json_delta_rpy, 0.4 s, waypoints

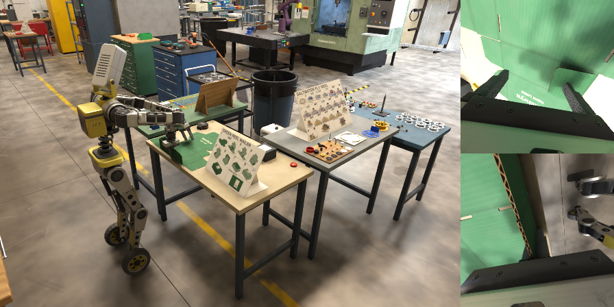R 382 -104 21, 1 7 -100, -100 -3 -1, 3. L 578 -19 56, 17 -41 -90, 4 91 -41, 110. Base. Camera -505 -1920 1120, 54 69 -48, 79 -61 0

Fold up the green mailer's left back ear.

{"right": {"position": {"x": -0.2, "y": 0.1, "z": -0.9}, "rotation": {"roll": 0.3, "pitch": 0.1, "yaw": 0.2}, "grip": 0.00}, "left": {"position": {"x": -1.2, "y": 54.9, "z": 72.1}, "rotation": {"roll": -0.2, "pitch": 0.0, "yaw": 0.1}}}
